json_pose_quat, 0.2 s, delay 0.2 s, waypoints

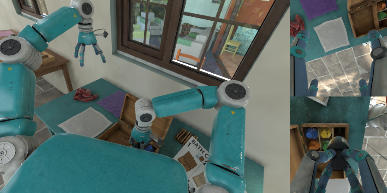R 258 -47 254, 1 1 -100, -35 94 0, 19, tips 0 -17 123, 16 0 123, 0 15 124, -16 0 123. L 499 282 506, 0 0 -100, 0 -100 0, 126, tips 0 73 123, 73 0 123, 0 -73 123, -73 0 123. Base. Camera -104 -91 811, 78 10 -61, 20 -97 10
{"right": {"position": [0.258, -0.047, 0.254], "rotation": [0.003, -0.180, 0.984, 0.003], "gripper": 0.019, "thumb": [0.000, -0.017, 0.123], "index": [0.016, 0.000, 0.123], "middle": [0.000, 0.015, 0.124], "ring": [-0.016, 0.000, 0.123]}, "left": {"position": [0.499, 0.282, 0.506], "rotation": [0.000, -1.000, -0.001, 0.002], "gripper": 0.126, "thumb": [0.000, 0.073, 0.123], "index": [0.073, 0.000, 0.123], "middle": [0.000, -0.073, 0.123], "ring": [-0.073, 0.000, 0.123]}, "base": [0.000, 0.000, 0.000]}

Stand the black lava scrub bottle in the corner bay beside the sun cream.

{"right": {"position": [0.254, -0.042, 0.181], "rotation": [0.006, -0.175, 0.984, -0.001], "gripper": 0.005, "thumb": [0.001, -0.002, 0.115], "index": [-0.006, 0.001, 0.111], "middle": [0.003, -0.006, 0.112], "ring": [0.001, 0.001, 0.113]}, "left": {"position": [0.500, 0.282, 0.506], "rotation": [0.000, -1.000, 0.000, 0.000]}}
